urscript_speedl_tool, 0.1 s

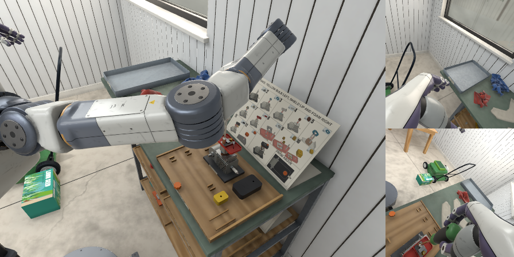R 114 383 633, 0 100 0, -81 0 59, 29, tips 15 24 125, 24 67 126, 7 69 126, -10 40 66, -21 39 59. L -707 303 928, 76 64 8, 19 -11 -98, 96, tips 15 12 123, 21 -106 124, 4 -106 125, -13 -107 122, -28 -104 102. Camera 739, 0 63 78, 100 0 0

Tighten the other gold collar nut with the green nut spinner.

speedl(in_tool([0.000, 0.003, 0.003, -0.01, -0.01, 1.82]), a=5) # right
rq_move(183) # right
set_thumb([0.000, 0.000, 0.000]) # right
set_index([0.000, 0.000, 0.000]) # right
set_middle([0.000, 0.000, 0.000]) # right
set_ring([0.000, 0.000, 0.000]) # right
set_little([0.000, 0.000, 0.000]) # right
speedl(in_tool([0.001, 0.000, 0.001, 0.00, 0.00, 0.00]), a=5) # left
rq_move(0) # left
set_thumb([0.000, 0.000, 0.000]) # left
set_index([0.000, 0.000, 0.000]) # left
set_middle([0.000, 0.000, 0.000]) # left
set_ring([0.000, 0.000, 0.000]) # left
set_little([0.000, 0.000, 0.000]) # left
